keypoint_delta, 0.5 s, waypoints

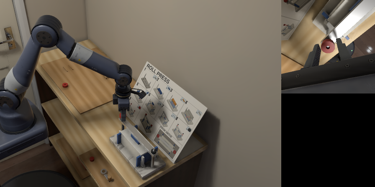R -38 970 1023, 0 100 0, 11 0 -99, 40. Base. Camera 1122, 3 63 77, 100 -4 0

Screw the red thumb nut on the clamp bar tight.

R499499500453501467549501534
